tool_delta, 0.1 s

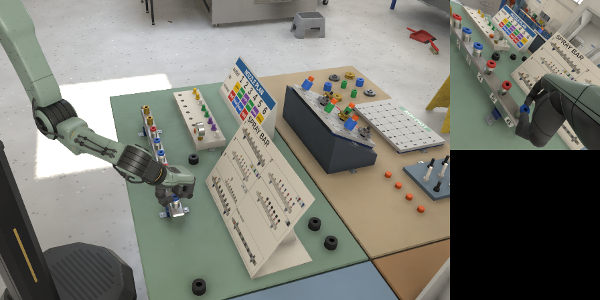R -120 879 885, 2 100 1, 76 -2 65, 8, tips 23 37 128, 24 73 130, 8 54 76, -14 51 67. Base. Camera 977, 2 61 79, 100 -3 0

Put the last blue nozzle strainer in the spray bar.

R500500500500500500503t500498500i500502500m500500500r500500500 B500500500
